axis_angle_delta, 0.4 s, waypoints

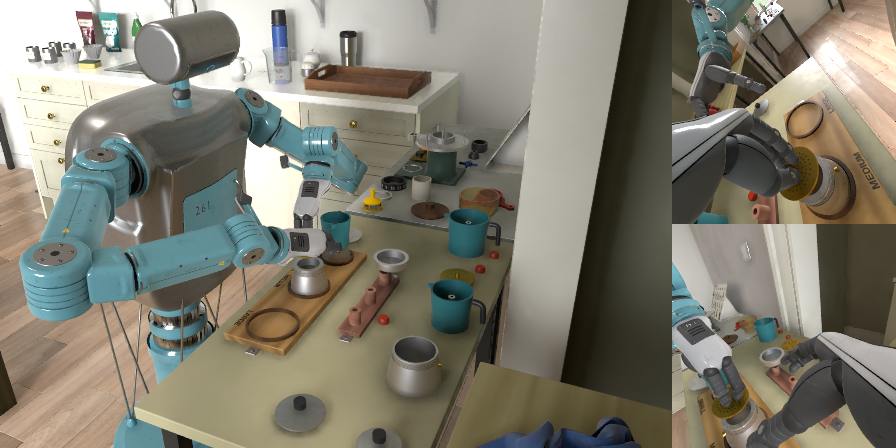R 422 -74 176, -41 67 -62, 85 52 0, 92, tips 15 -7 125, 24 100 126, 6 100 125. L 371 31 129, 0 1 -100, -27 96 1, 3, tips 15 -37 124, 24 -55 125, 6 -56 125. Base. Camera 937 -996 740, -39 81 -44, 90 43 -2

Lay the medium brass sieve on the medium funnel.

right position: 1.2 -2.6 1.1; rotation: 0.84 0.46 -0.27 15.7; gripper: 9.1; index: 0.0 0.0 0.0; middle: 0.0 0.0 0.0
left position: 0.0 -0.1 -1.2; rotation: -0.87 -0.36 -0.34 0.3; gripper: 0.0; thumb: 0.1 -0.6 -0.2; index: 0.0 0.3 -0.1; middle: 0.0 0.4 -0.2
base: 0.0 0.0 0.0
